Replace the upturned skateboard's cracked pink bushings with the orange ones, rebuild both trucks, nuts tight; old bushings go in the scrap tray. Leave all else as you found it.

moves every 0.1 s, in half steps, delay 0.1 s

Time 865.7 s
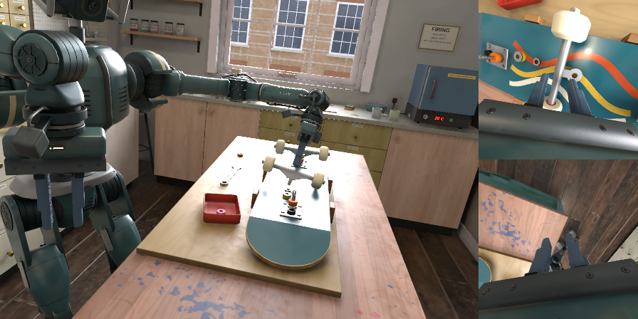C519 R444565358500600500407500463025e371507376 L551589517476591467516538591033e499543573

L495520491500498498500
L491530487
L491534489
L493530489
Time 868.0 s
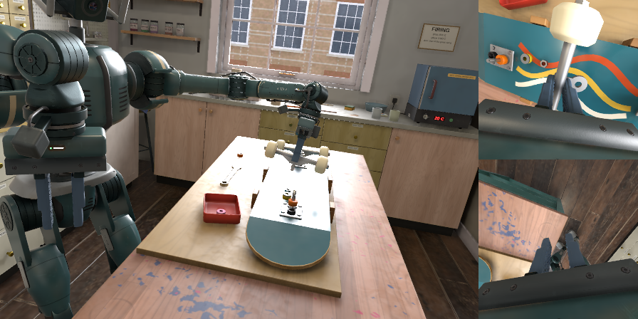C519 R444565358500600500407500463025e371507376 L549585513481594472518531593015e500540572

L486484412518500488500
L485496406518500488500
L485498404516500488500e518482418
L485498404516502488500
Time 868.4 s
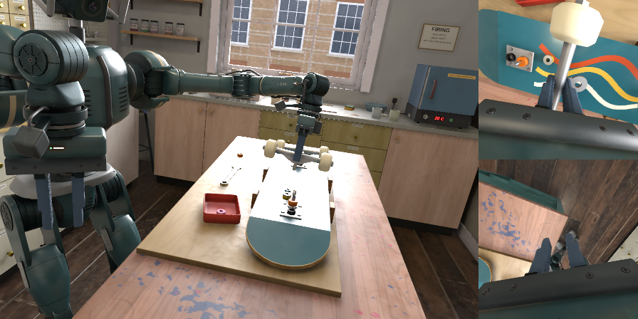C519 R444565358500600500407500463025e371507376 L547578494490598486519516597015e505538558

L485498406516502488500
L485498404513500490500
L485500408511500491500
L487512424
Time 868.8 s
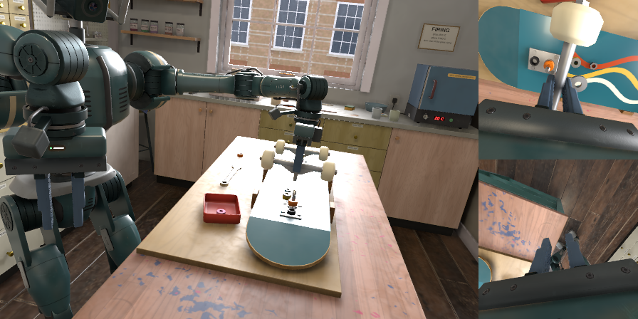C519 R444565358500600500407500463025e371508376 L544578473498600497521503598015e507534539

L491524444
L495532471
L497530490
L500520500
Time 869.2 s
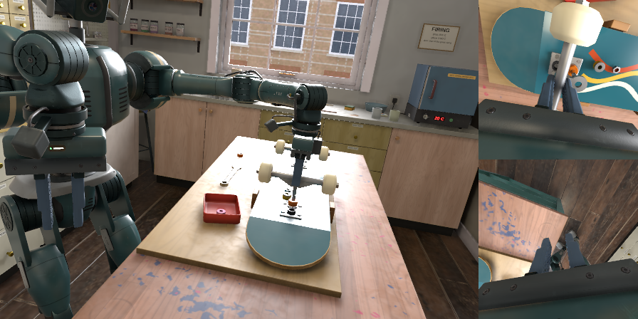C519 R444565358500600500407500463025e371508376 L542583460500600500521500598015e506536526

hold
hold
hold
L498502500502498500500
L498506500
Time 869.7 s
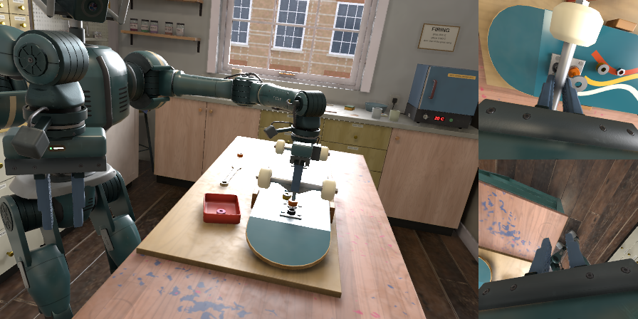C519 R444565358500600500407500463025e371508376 L542586460500600500521500598015e506537526

L500510500
L500514500
R500500500 L500518500
L498518500
